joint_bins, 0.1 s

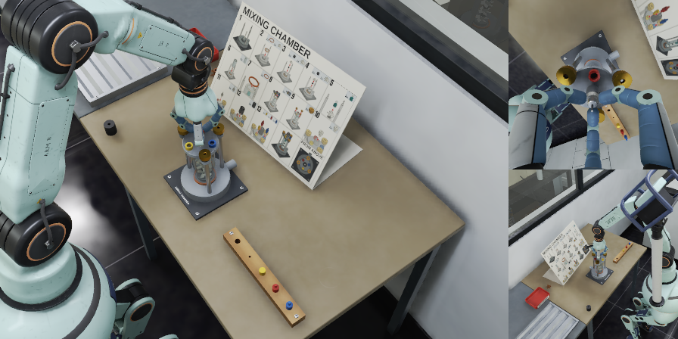R joints -15 11 118 -4 42 77, 376 103 198, 0 0 -100, 50 -86 0, 20, tips 0 -19 132, 15 8 132, -15 8 132. Torso joints 219. Base. Camera -9 -684 1235, 33 49 -81, 82 -57 -1

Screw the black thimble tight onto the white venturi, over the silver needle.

128 128 128 128 128 128 44 128 128 128 127 128 128 128 128 128 128 128 128 128
